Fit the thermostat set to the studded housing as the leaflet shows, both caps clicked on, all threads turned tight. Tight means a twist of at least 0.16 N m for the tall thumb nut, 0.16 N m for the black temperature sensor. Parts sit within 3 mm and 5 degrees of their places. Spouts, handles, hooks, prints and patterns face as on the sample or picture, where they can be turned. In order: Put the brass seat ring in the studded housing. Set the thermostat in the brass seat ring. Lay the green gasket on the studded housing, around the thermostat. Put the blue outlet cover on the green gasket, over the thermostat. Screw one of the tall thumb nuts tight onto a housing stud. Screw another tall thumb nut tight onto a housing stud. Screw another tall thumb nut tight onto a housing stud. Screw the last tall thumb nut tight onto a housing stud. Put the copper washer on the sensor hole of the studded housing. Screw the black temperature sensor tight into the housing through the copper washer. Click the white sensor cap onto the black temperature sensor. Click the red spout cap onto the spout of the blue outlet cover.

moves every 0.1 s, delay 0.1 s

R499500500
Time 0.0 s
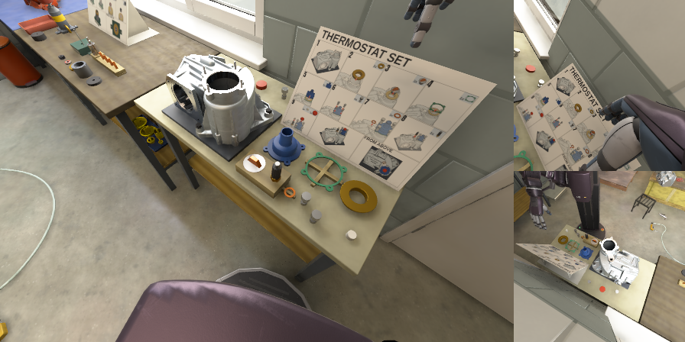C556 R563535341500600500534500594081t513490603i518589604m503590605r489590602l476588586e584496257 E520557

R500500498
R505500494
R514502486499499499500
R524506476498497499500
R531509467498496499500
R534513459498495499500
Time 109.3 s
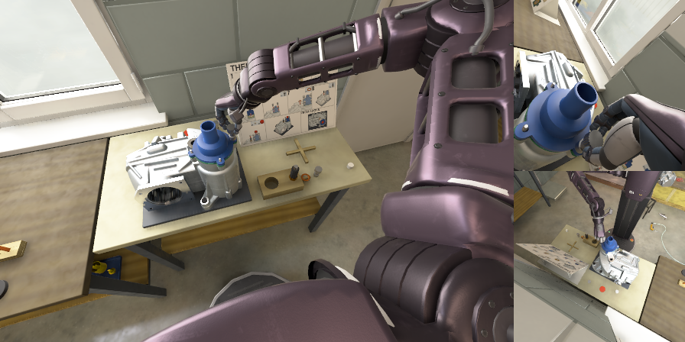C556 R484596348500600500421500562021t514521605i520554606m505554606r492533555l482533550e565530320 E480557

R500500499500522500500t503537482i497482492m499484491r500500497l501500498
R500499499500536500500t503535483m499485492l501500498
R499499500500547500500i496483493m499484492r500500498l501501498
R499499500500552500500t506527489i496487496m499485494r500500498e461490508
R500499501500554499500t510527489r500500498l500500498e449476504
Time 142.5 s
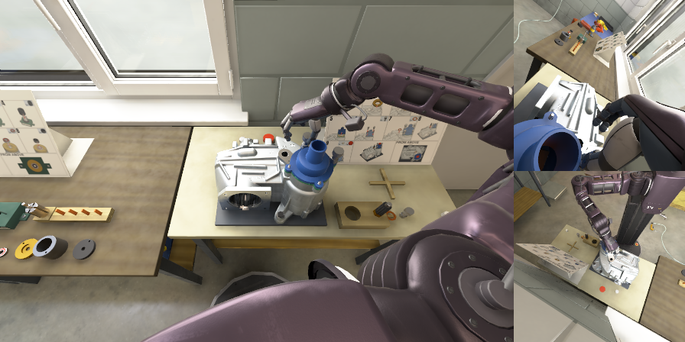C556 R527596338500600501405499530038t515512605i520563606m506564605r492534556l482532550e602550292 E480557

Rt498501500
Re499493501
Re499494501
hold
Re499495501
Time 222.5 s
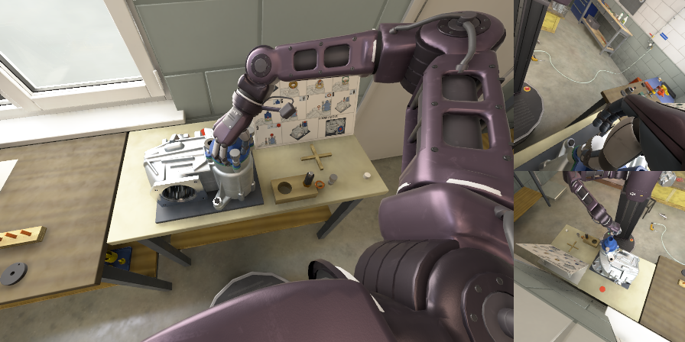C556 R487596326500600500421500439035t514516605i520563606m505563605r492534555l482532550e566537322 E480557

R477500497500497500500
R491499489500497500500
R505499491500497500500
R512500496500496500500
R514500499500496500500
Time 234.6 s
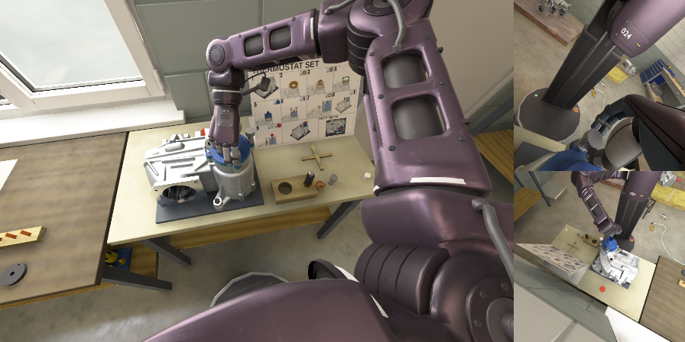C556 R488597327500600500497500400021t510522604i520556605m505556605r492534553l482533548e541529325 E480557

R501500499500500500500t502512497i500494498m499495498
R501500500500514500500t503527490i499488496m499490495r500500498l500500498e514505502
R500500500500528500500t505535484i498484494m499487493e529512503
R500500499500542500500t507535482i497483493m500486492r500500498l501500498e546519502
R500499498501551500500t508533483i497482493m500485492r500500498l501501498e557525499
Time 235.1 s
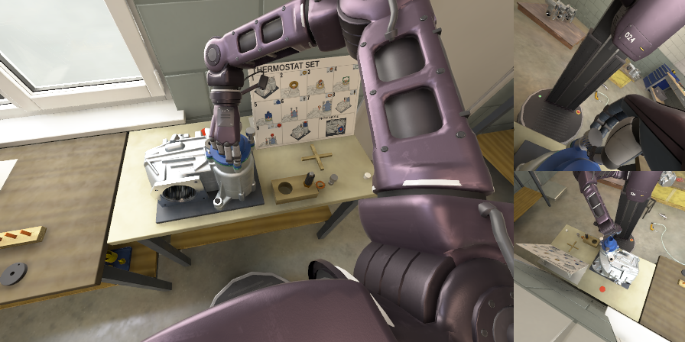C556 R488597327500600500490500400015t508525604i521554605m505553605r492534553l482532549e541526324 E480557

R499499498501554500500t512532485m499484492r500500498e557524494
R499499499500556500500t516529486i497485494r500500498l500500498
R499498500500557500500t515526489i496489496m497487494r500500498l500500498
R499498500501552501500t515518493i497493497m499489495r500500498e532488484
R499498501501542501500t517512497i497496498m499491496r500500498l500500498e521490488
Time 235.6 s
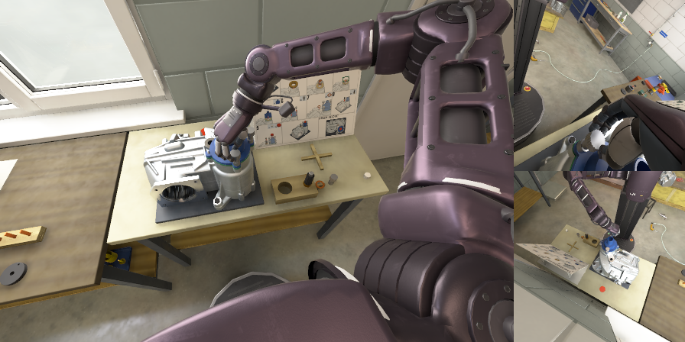C556 R488597327501600499414501449005t497533600i521549604m506554604r492534551l482533546e565532321 E480557

R498497503501529501500t519508500i498499500m499493498r500501498l500501498e513492492
R498497503501515500500t519505501i499501500m499494498
R499497503i499500500m499492498r500501499
R499498503502502500500t519506502i499499500m499491498r500501499l500501499
Rt518505502
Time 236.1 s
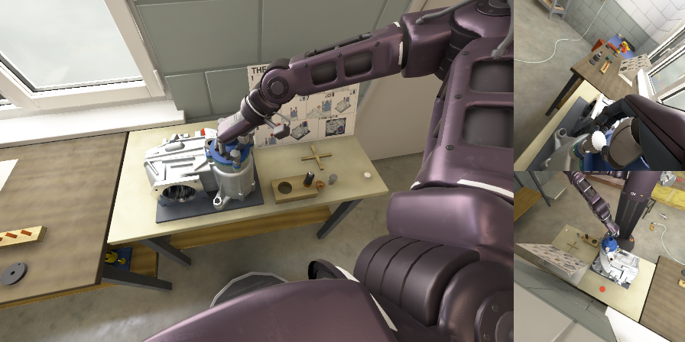C556 R488597326500600499401500489005t494533599i521547603m506555605r492535548l482534544e571530318 E480557

Rt518504502m500492498
Rt516504502i499500501m500492498
Rt516501502i499502501m500495498r500500501l500500501
Rt515495503i500507501m499500499l501498502
Rt514488504i499513501m499505499r500499505l500499504
Rt515487504i499514501m500506500r500499504l500499506
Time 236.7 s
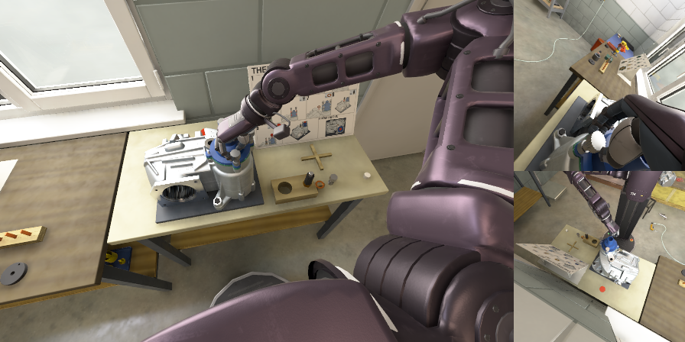C556 R488597326500600499401500490009t495530601i521548604m506556606r492536548l482534544e571529317 E480557

Rt513490502i498509500m500506500
Rt510494500i499503500r500500502
Rt504498500
Rt499500500r500500502
Rt498501500
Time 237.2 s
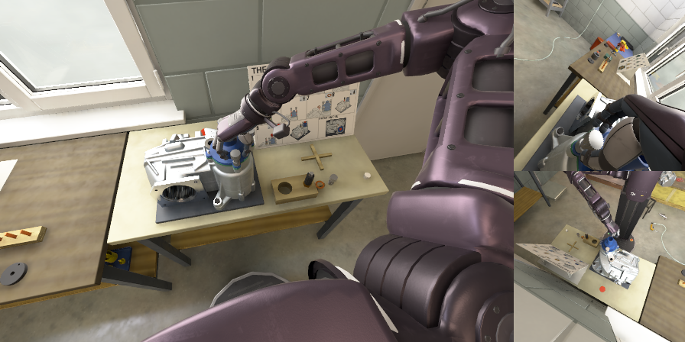C556 R488597327500600500400500491033t515516604i520562605m505562605r492535553l482533550e571529317 E480557

hold
R499494499r500499502
R500488499
R506480500
R515473502t500498500i500503500m500503500
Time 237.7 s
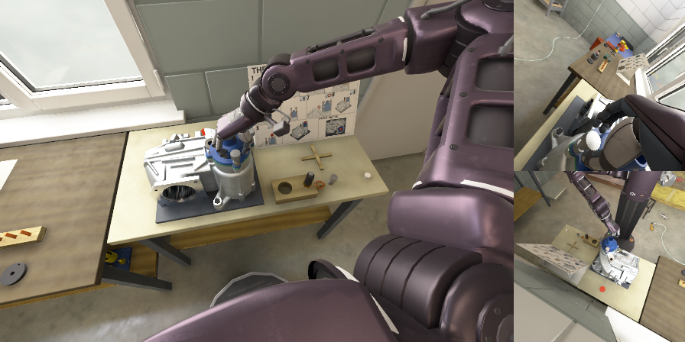C556 R488594327500600500400500491032t513517604i520561605m505562605r492534556l482533550e571528317 E480557

R528470505500499500500
R540472507m500502500
R548481509500498500500e538511474
R551491510
R550508510499498499500
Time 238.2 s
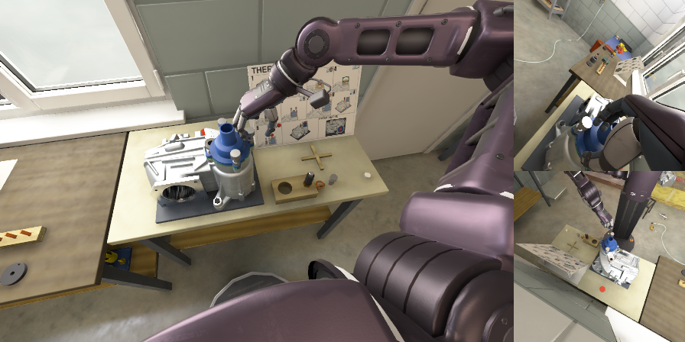C556 R504582330500600501401500489037t513515604i520564605m505564605r492534556l482533550e586530307 E480557

R546524509499498499500
R541536508
R538541507500499499500
R536542507
R536542507501499499500
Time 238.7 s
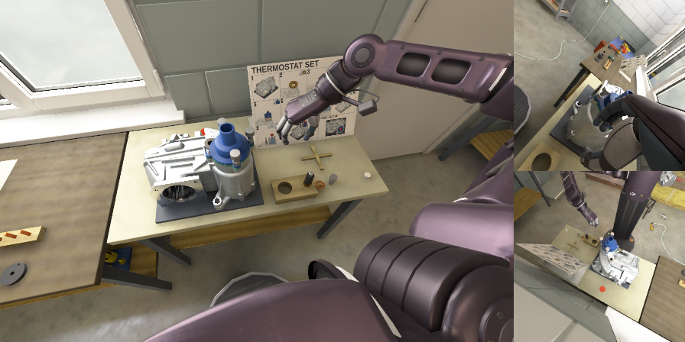C556 R527594335500600500401500487037t513515604i520564605m505564605r492534556l482533550e598542297 E480557

R535542507501498500500
R536542507
R536542507500499499500
R535541507500499499500
R535542507
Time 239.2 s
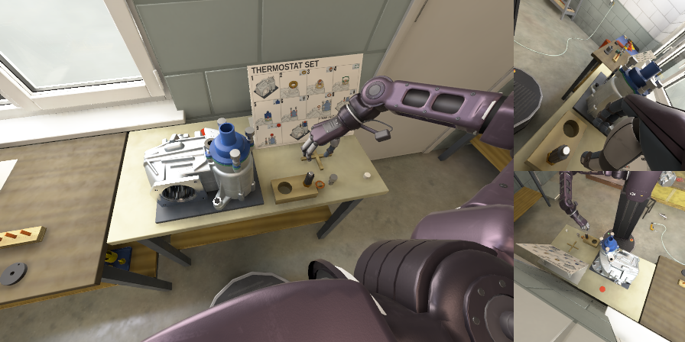C556 R546615338499600500401499484037t513515604i520564605m505564605r492534556l482533550e602549293 E480557

R535541507500499500500
R533539507e493513508
R530535506501499499500e493516507
R522527504501499499500e494515506
R515518502
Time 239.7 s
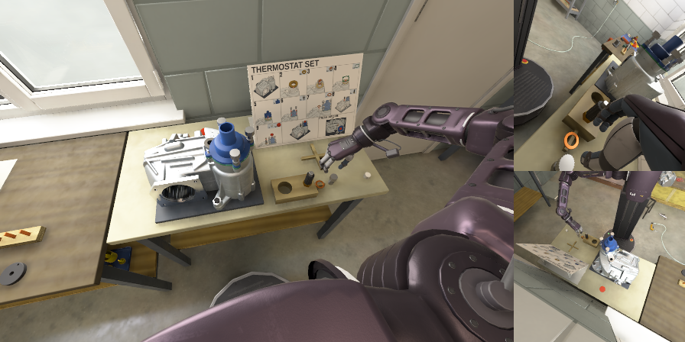C556 R564636342500600500401499483037t513515604i520564605m505564605r492534556l482533550e599555296 E480557

R507508501
R502502501
hold
hold
R499499499
hold
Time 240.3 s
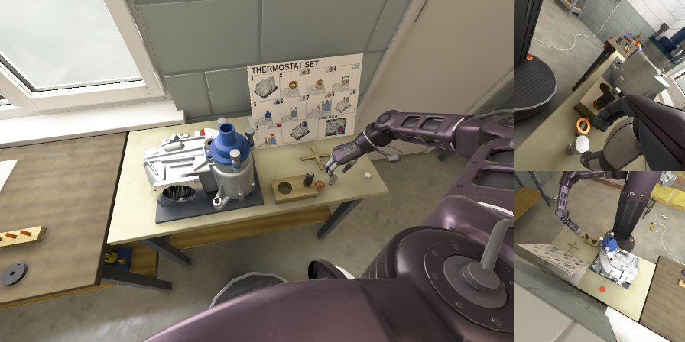C556 R568641343500600500402500482037t513515604i520564605m505564605r492534556l482533550e598558298 E480557

R499501499
R498506499500499500500
R498511499
R498515500
R499516499
R499514499
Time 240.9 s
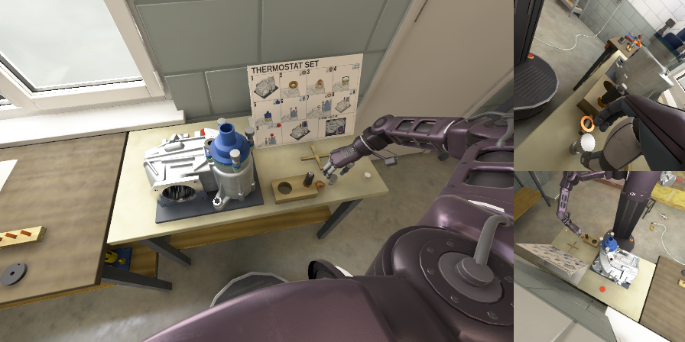C556 R567646343500600500402500482037t513515604i520564605m505564605r492534556l482533550e596560299 E480557

R499510499
hold
R499501499
Rt500504500i500496500m500496500
Rt500512500i500488500m500488500
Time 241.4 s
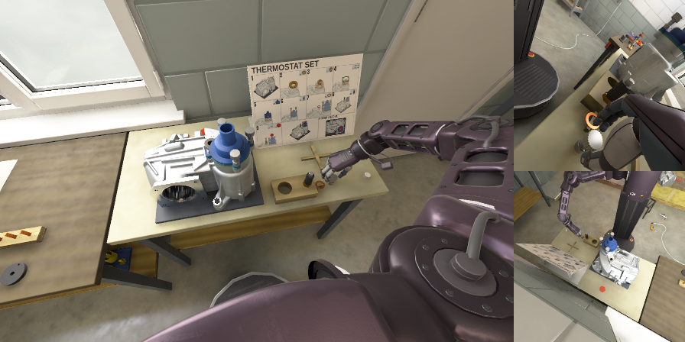C556 R567650343500600500402500481037t513515604i520564605m505564605r492534556l482533550e594563301 E480557

Rt500509500i500490500m500490500
Rt500505499i500497499m500498499r500500499
Rt500507498i500499499m500499499r500500497l501500498
Rt501511497i499498499m500498498
Rt501509497m500496498
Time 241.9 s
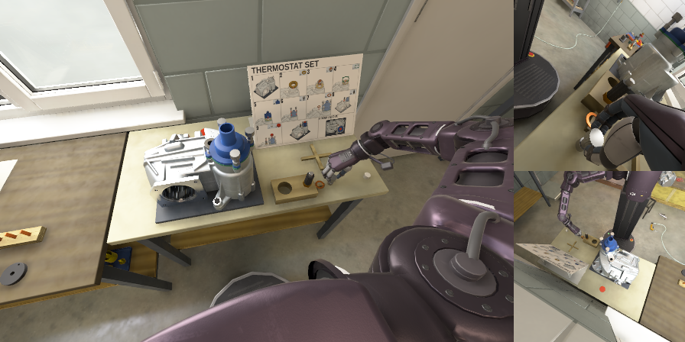C556 R567650343500600500402500481020t513524604i520557605m505557605r492534554l482533549e594563301 E480557

Rt501509498i499494499m500494498r500500498l500500498
Ri500493498m500493498r500500498
Rt500508498r500500498l500500498
Rt500510498r500500498l500500498
Rt501511497i499496499m500495499r500500498
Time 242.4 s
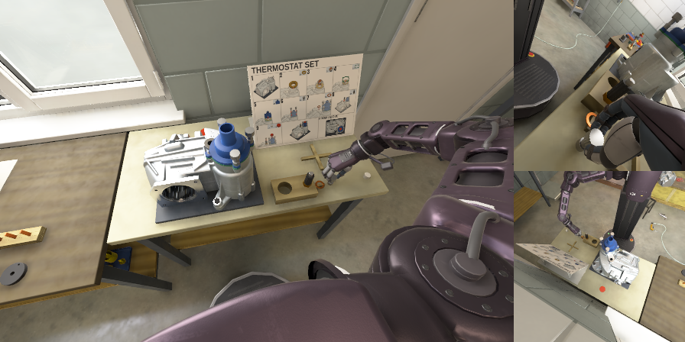C556 R567650343500600500402500481019t513524604i520555605m505556605r492533551l482533546e594563301 E480557

hold
Rr500501498l500501498
R499499500
hold
hold
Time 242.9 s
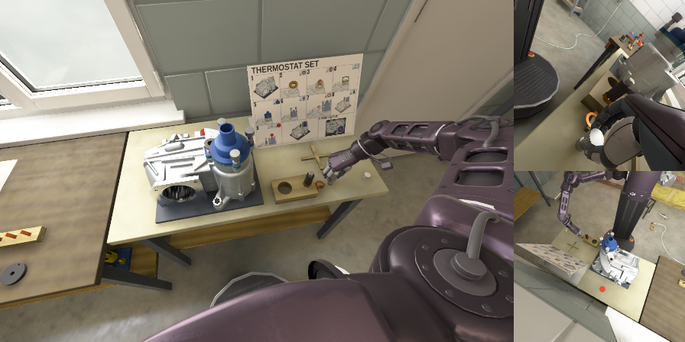C556 R567650343500600500402500481019t513524604i520555605m506556605r492534548l482534543e594563301 E480557

Rt501510497r499501499l500501499
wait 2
R499492500
R498484500
R495472499
R491462498
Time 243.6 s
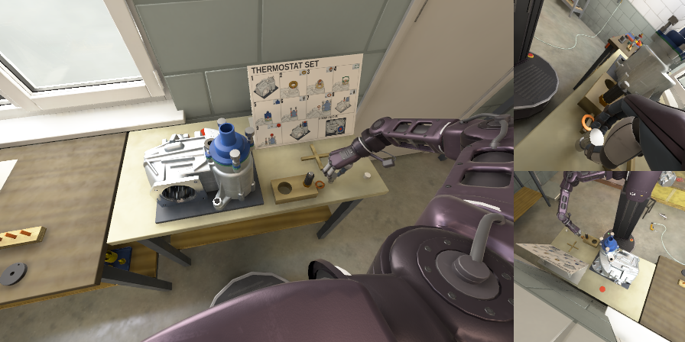C556 R567646343500600500402500481019t513524604i520555605m506556605r491535547l482535542e595561300 E480557

R485452498
R480448497
R478446497
R478446498
R478446498
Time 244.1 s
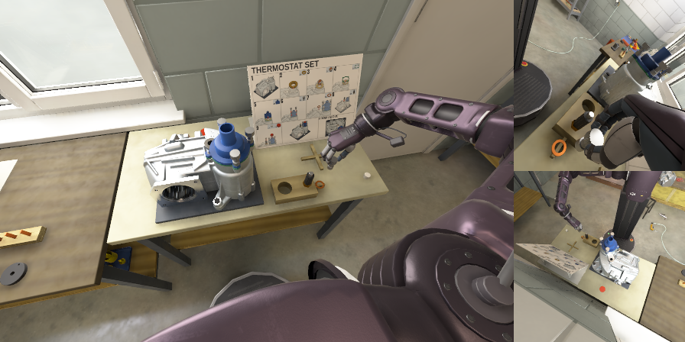C556 R559621342500600500402500481019t513524604i520555605m506556605r491535547l482535542e602553293 E480557

R477446498
R477446497
R476446497
R476446498
R475447498
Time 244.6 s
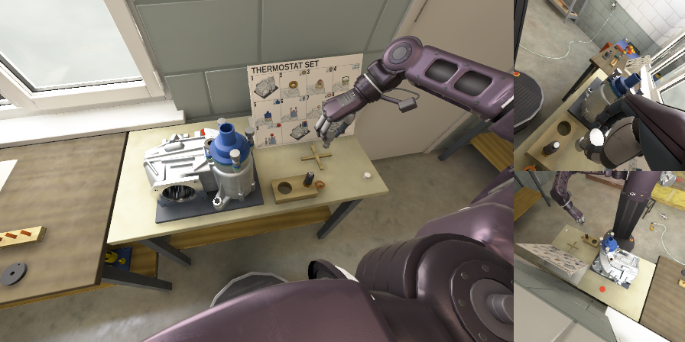C556 R547594341500600500402500482019t513524604i520555605m506556605r491535547l482535542e603549291 E480557

R470451497
R464457496e487484516
R455466496500499500500e482482521
R448476496
R444488495
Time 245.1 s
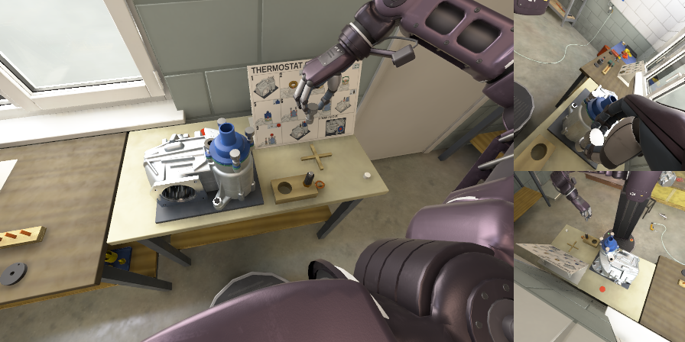C556 R529572340500600500402501481019t513524604i520555605m506556605r491535547l482535542e597542299 E480557

R442495495
R442500494
R441500494m499494497r500501499e465488525
R442500494e463487523
R442500495e460489522
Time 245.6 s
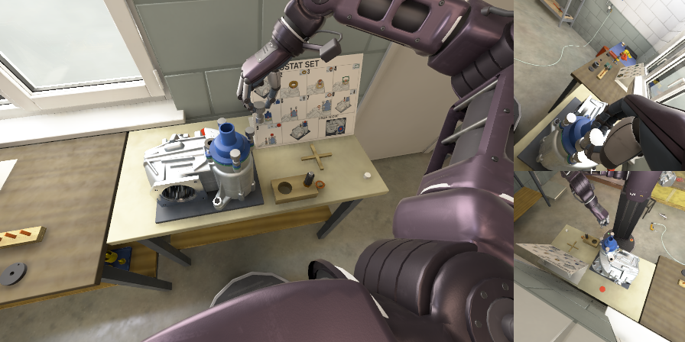C556 R500570338501600500402501481019t513524604i520555605m505556605r491536547l482535542e581536312 E480557

R442501495e458492520
R443503495e455493518
R450516495e460501515
R460530496e468510512
R477542498e480517509
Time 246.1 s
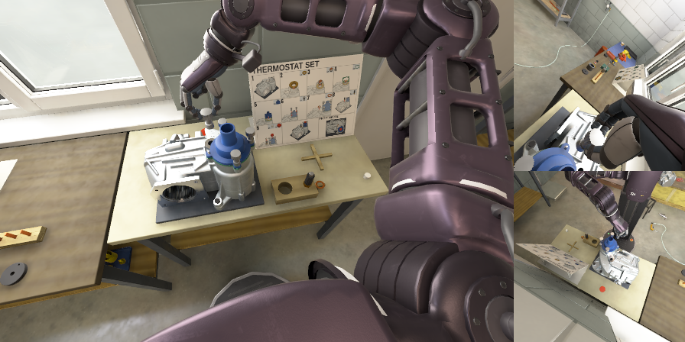C556 R473575336501600500402501481019t513524604i520555605m505556604r491536547l482535542e560532323 E480557

R491545499e492521506
R500537499500499501500e500518503
R501523499
R500510499
R499503499
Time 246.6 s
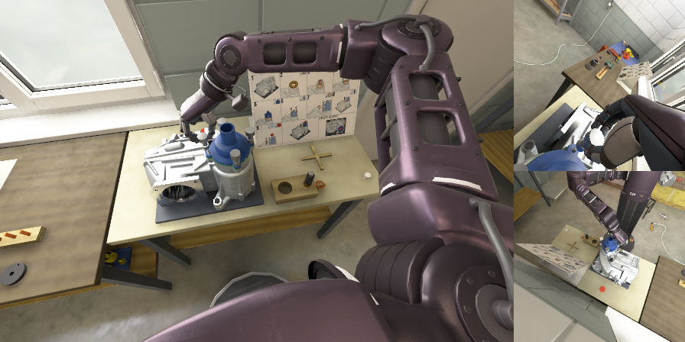C556 R469591336500600499402500480019t513524604i520555605m505556604r491536547l482535542e554540325 E480557

hold
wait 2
R501502498t501515496i499494499m500493498
R502505498501501500500t501516495i499493498
R502506498t501517495i499492498m500492497
R501505499m500491497
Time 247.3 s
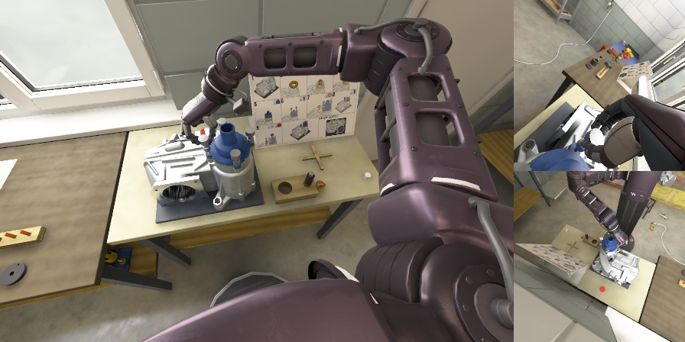C556 R469593335500600500402500480018t513525604i520556605m505556605r491536547l482535542e555541325 E480557

R499504499
R499504499
R498503499
R498503499
hold
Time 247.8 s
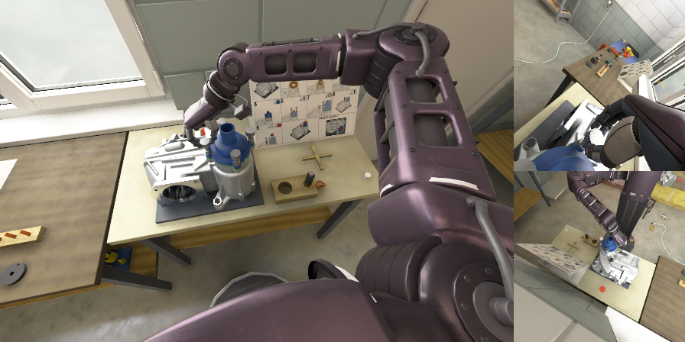C556 R470596336500600500402500481018t513524604i520555605m505555605r491536547l482535542e555542326 E480557

R498501500500502499500
R498501500500512499500
R498501500500523500500
R499501500500533500500
R499501499500538500500
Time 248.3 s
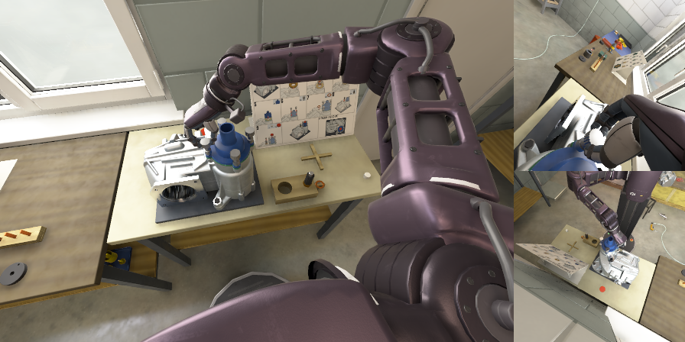C556 R469596336500600500400500496018t513524604i520554605m505555605r491536547l482535542e555540325 E480557

R498501499500541499500e499501501
R499501499500548500500
R499501500501555501500
R498501500501558500500e464489504
R498501500501557500500e451471500
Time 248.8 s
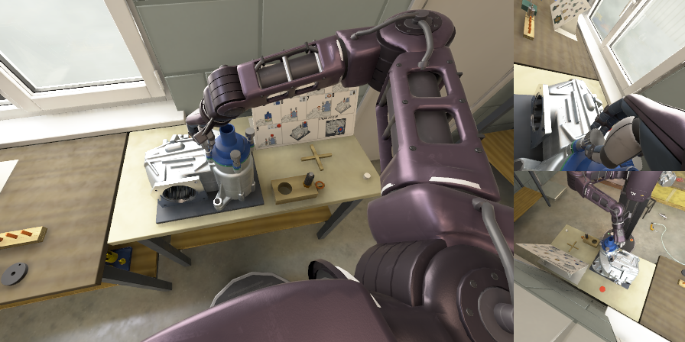C556 R469597336501600499426501568018t512524604i520554605m505555605r491536547l482535542e552539326 E480557

R499500500501549500500e451465495
R499500500501536500500e461472493
R500500500500520499500t504518494e475481493
R500499500
R500498500e495490496
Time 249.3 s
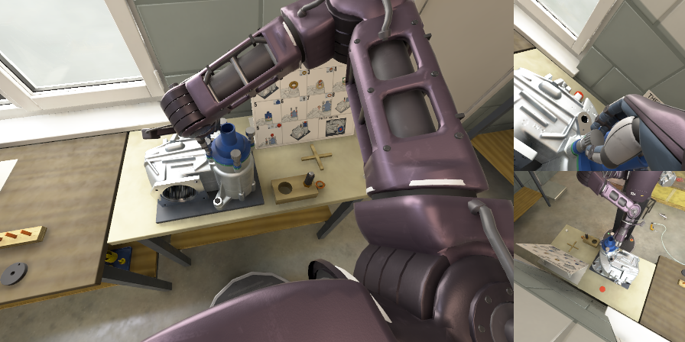C556 R469596336500600500490500599018t511524604i520554605m505555605r491536547l482535542e533525324 E480557

R499497500e496490496
R499497500501500500500e497492497
hold
hold
hold
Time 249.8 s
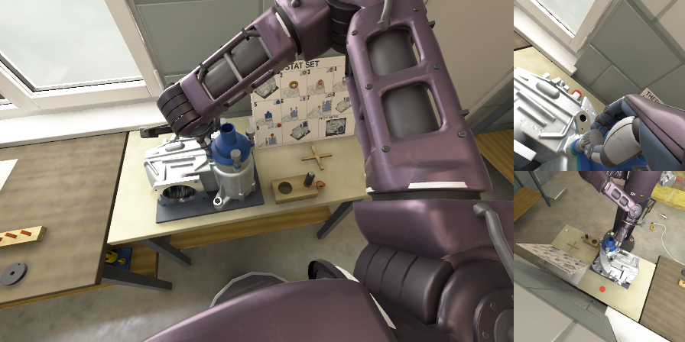C556 R469596336500600500491500600018t513524604i520554605m505555605r491536547l482535542e532522323 E480557

R499500500t501509497i500497499m500496498
R499501500500499500500t500499500i500499500m500499500e498496498
R499501499500495500500t500498500i500502500m500502500e501495498
R499501499500491500500t500497500i500505500m500505500
R499500499500488500500t500493500i500509500m500509500r500500501l500499501
R501500500500489500500t500492500r500498505l500498504
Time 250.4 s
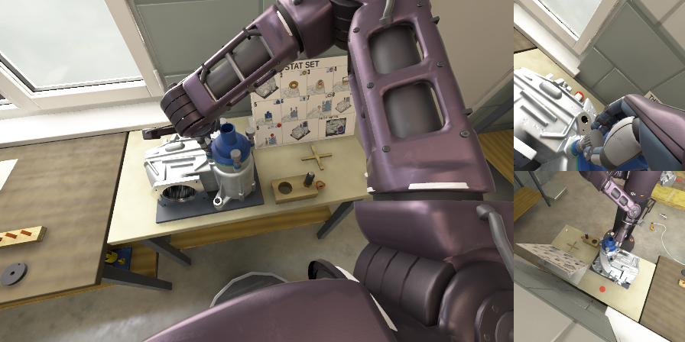C556 R469596336500600500485500599023t512521605i520556605m505557605r491536547l482535542e532521322 E480557

R508500504500493500500t500495500i500504500m500504500r500499504l500499503
R513500509500497500500t500499500r500498504l501499505
R509499516500498500500r500499504
R500499518500497500500l501499503
R495500511500497500500r500500503l500500502
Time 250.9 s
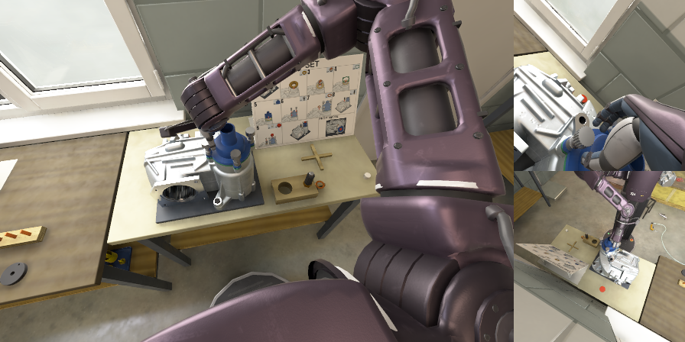C556 R473596340500600500473500596036t512515605i520563605m505564605r492533552l482533547e540522323 E480557

R491500498500496500500e494498499
R492500489501496500500l500500501
R494499485501496500500
R491499487500496500500t503499500
R486499492500497500500
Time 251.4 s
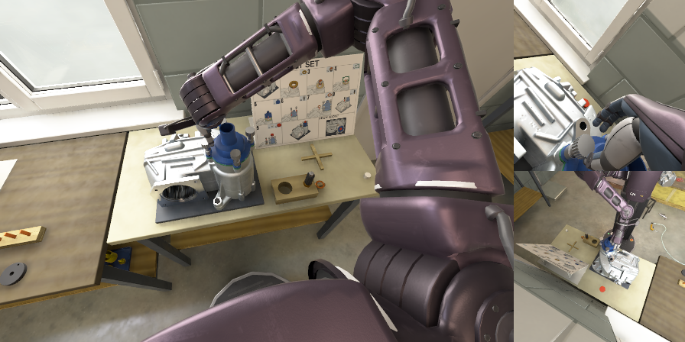C556 R470596340500600500467500594035t509516604i520563605m505564605r492533555l482533550e538521323 E480557

R484500499500497500500t505500500
R486500505500496500500
R488500504500496500500t503504500
R491500499500496500500t501506500
R499499490500497500500
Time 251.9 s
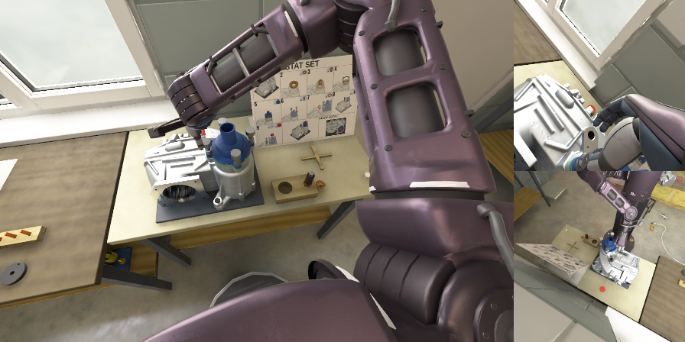C556 R464596339500600500460500592039t515512605i520563605m505564605r492533555l482533550e534522323 E480557

R509499485500497500500t499502500e509495499
R522499495501496500500t498499500e523496499
R529500510500496500500t498499500e533499499
R519500520500496500500e525503500
R501500520500496500500e506501500
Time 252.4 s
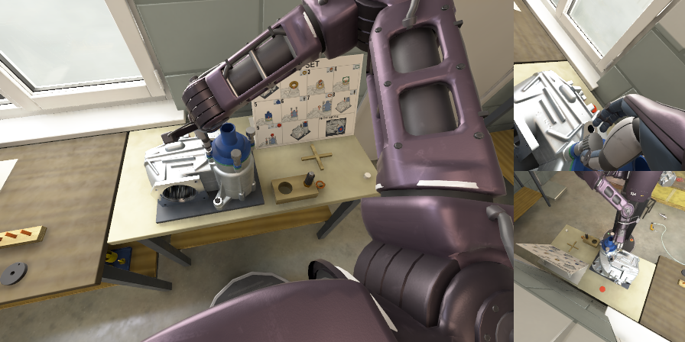C556 R470596338500600500455500589035t514515605i520563605m505564605r492533555l482533550e542521323 E480557

R490500509500496500500e496501501
R490499496500497500500
R495499488500497500500
R497499485500496500500
R493499484500496500500t505499500
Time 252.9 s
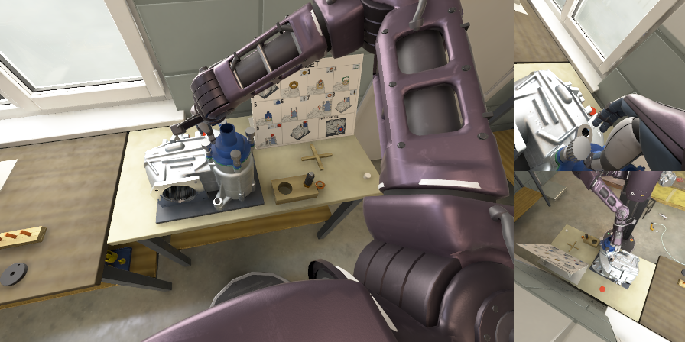C556 R470597341500600500449500586035t509516604i520563605m505564605r492533555l482533550e542522323 E480557

R487499487500496500500t506499500
R484500495500497500500t507501500
R484500502500497500500t506503500
R487500502500496500500t504505500
R491500496500496500500t501506499
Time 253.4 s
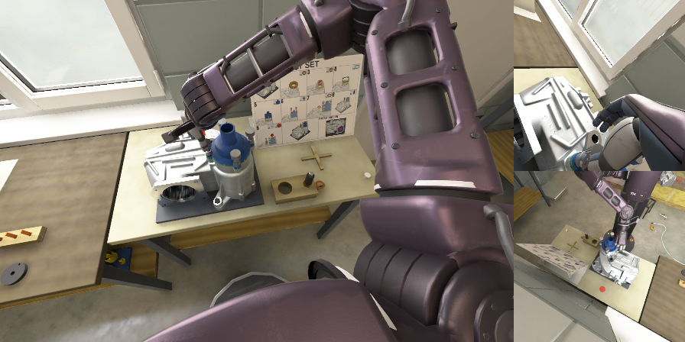C556 R464597338500600500443500582040t515511605i520563605m505564605r492533555l482533550e538522323 E480557

R501499489500496500500t499503500
R512499487501496500500t497500500
R523499500501496500500e524496497
R526500516500497500500
R513500523500497500500
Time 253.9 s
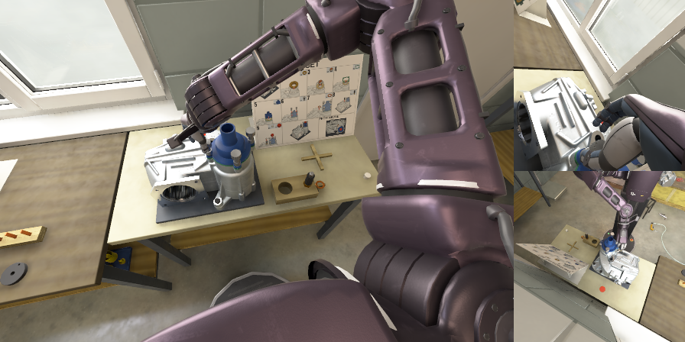C556 R467597336500600501437500578035t514516604i520563605m505564605r492533555l482533550e542522323 E480557

R496500520500496500500
R489500507500496500500
R491499495500496500500
R497499487500496500500
R500499484500496500500
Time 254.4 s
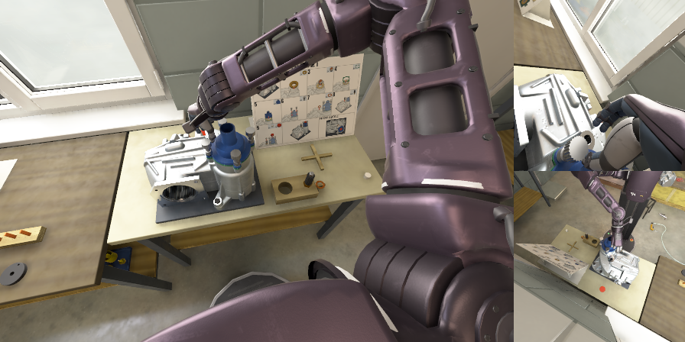C556 R468596342500600500432500574035t510516604i520563605m505564605r492533555l482533550e545522323 E480557

R496499484500497500500
R490499485500497500500t506500500
R485500492500496500500
R483500498500496500500t506503500
R486500499500497500500t504505500e488497500
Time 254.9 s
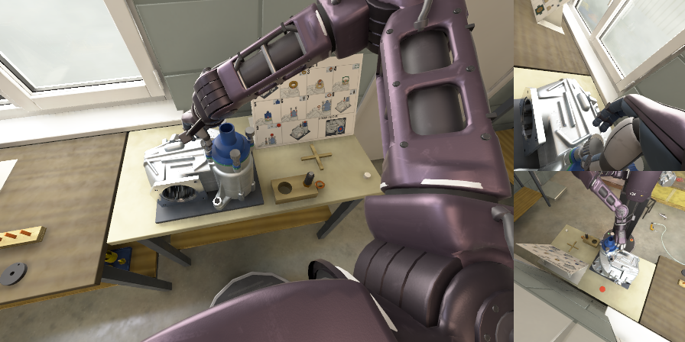C556 R466597337500600500428500569039t512511604i520563605m505564605r492533555l482533550e543522323 E480557

R491500495500497500500t501507500
R503499490500496500500t500505500
R515499490500496500500t498501500
R522499505500496500500t497499500
R521499521500496500500e528510500
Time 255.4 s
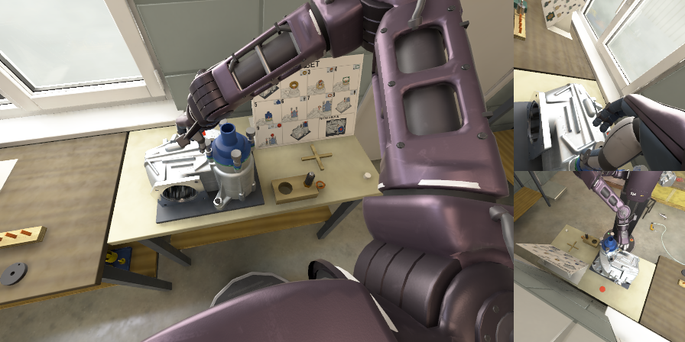C556 R465597334500600500423500564034t515517604i520563605m505564605r492533555l482533550e543522323 E480557

R507500526500496500500e516515503
R492501519500497500500e498511504
R487500505501497500500
R492499493501496500500
R500499486500496500500
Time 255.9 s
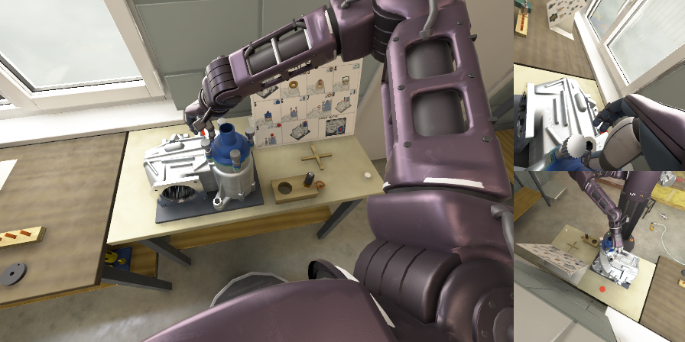C556 R467597343500600500419500559035t513516604i520563605m505564605r492533555l482533550e548525323 E480557

R504499485500496500500
R500499484500496500500
R493499485500497500500t504499500
R487500490500497500500t505500500
R484500496500496500500
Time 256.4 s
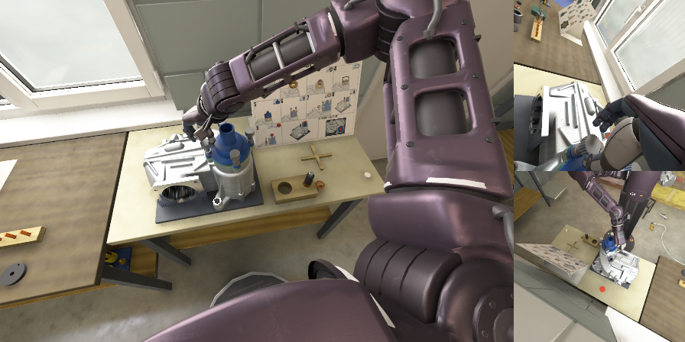C556 R467596337500600500415500553038t510513604i520563605m505564605r492533555l482533550e548525323 E480557

R486500496500496500500t504505500
R492500493500496500500t501507500
R505500491500497500500t500506500
R516500494500497500500t498502500
R520499510500496500500t498499500
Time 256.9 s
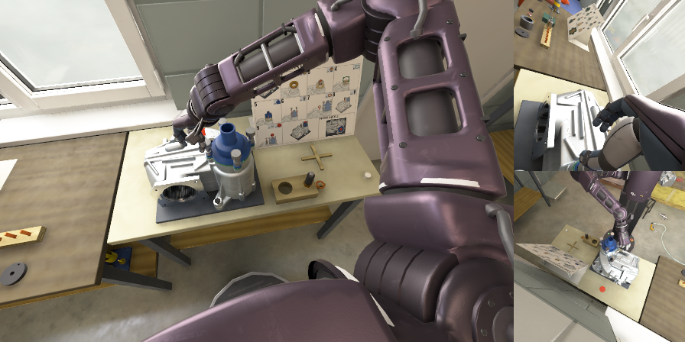C556 R463597333500600500412500547035t515516605i520563605m505564605r492533555l482533550e546525324 E480557

R516499525500496500500
R500500527500496500500t499499500e501507502
R487500517500496500500e490508504
R486500502500496499500e490504503
R494499492501497500500
